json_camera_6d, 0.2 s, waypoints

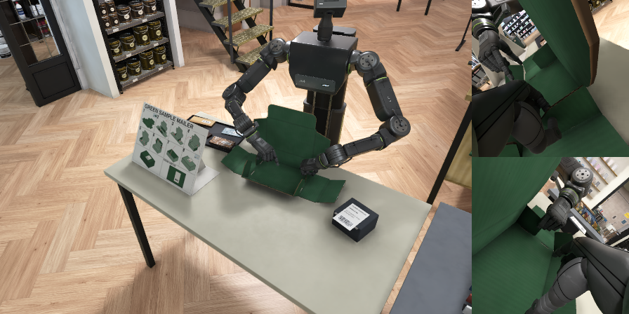R 140 18 1470, 14 81 56, 79 25 -56, 61, tips 13 -11 103, 13 89 104, 5 36 62, -8 34 55, -18 33 50. L 310 77 1459, 1 70 71, 90 31 -32, 0, tips 15 -31 90, 16 -42 91, 5 -38 53, -9 -35 47, -18 -35 43. Base. Camera 1023, -5 -78 -62
{"right": {"position": [0.140, 0.018, 1.470], "rotation": [0.596, -0.525, 0.607, 0.790, 0.250, -0.560], "gripper": 0.061, "thumb": [0.013, -0.011, 0.103], "index": [0.013, 0.089, 0.104], "middle": [0.005, 0.036, 0.062], "ring": [-0.008, 0.034, 0.055], "little": [-0.018, 0.033, 0.050]}, "left": {"position": [0.310, 0.077, 1.459], "rotation": [0.441, -0.643, 0.627, 0.897, 0.307, -0.317], "gripper": 0.000, "thumb": [0.015, -0.031, 0.090], "index": [0.016, -0.042, 0.091], "middle": [0.005, -0.038, 0.053], "ring": [-0.009, -0.035, 0.047], "little": [-0.018, -0.035, 0.043]}, "base": [0.000, 0.000, 0.000]}

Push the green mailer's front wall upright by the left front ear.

{"right": {"position": [0.084, 0.005, 1.458], "rotation": [0.612, -0.540, 0.579, 0.713, 0.058, -0.699], "gripper": 0.061, "thumb": [0.013, -0.011, 0.103], "index": [0.013, 0.089, 0.104], "middle": [0.005, 0.036, 0.062], "ring": [-0.008, 0.034, 0.055], "little": [-0.017, 0.033, 0.050]}, "left": {"position": [0.309, 0.080, 1.460], "rotation": [0.440, -0.644, 0.626, 0.898, 0.305, -0.318], "gripper": 0.000, "thumb": [0.016, -0.045, 0.082], "index": [0.019, -0.028, 0.079], "middle": [0.005, -0.038, 0.052], "ring": [-0.009, -0.036, 0.047], "little": [-0.018, -0.035, 0.042]}, "base": [0.000, 0.000, 0.000]}
